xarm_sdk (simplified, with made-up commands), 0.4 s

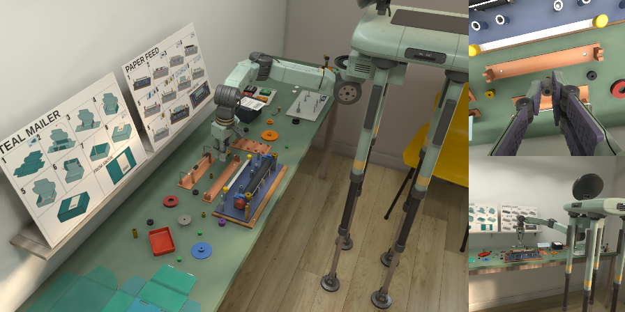R 550 470 920, 10 -2 -99, 21 98 0, 13. Base. Camera -6 1540 1826, 34 -72 -61, -90 -43 0
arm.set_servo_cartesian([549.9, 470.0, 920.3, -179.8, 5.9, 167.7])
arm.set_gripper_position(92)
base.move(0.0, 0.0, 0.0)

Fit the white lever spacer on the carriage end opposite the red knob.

arm.set_servo_cartesian([498.1, 570.3, 943.1, -180.3, 6.2, 186.3])
arm.set_gripper_position(1)
